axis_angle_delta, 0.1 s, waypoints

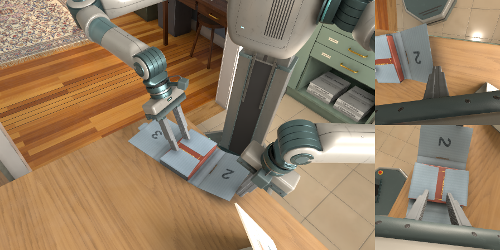R 516 -64 40, 4 43 -90, 100 -9 0, 47. L 573 168 45, -2 -25 -97, 8 96 -25, 0. Base. Camera 977 206 669, -61 -33 -72, -52 85 5

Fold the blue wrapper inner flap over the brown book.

right position: -0.3 0.1 -0.2; rotation: 0.03 0.95 -0.32 0.5; gripper: 4.7
left position: -0.5 -4.8 4.2; rotation: -1.00 -0.02 0.01 1.4
base: 0.0 0.0 0.0
